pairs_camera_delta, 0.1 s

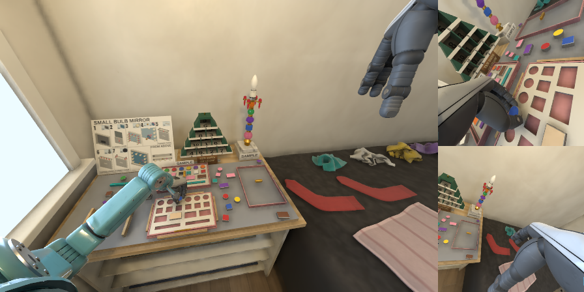R 234 -73 227, 0 84 54, 49 -47 73, 96, tips 15 -12 123, 21 106 124, 4 106 125. L -169 225 670, -6 87 48, -36 43 -83, 19, tips 15 -27 125, 22 -61 126, 4 -62 125. Base. Head 29 33. Camera 1361, 0 -84 -54

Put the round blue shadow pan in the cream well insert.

R: position x=+0 y=+0 z=+0 | L: position x=+0 y=+3 z=+1 rotation rx=+4.5 ry=+1.9 rz=-2.9 grip=-15 thumb thumb_x=+2 thumb_y=-14 thumb_z=-4 index index_x=-1 index_y=+11 index_z=-4 middle middle_x=+0 middle_y=+3 middle_z=-1 | base forward=+0 left=+0 turn_left=+0.0
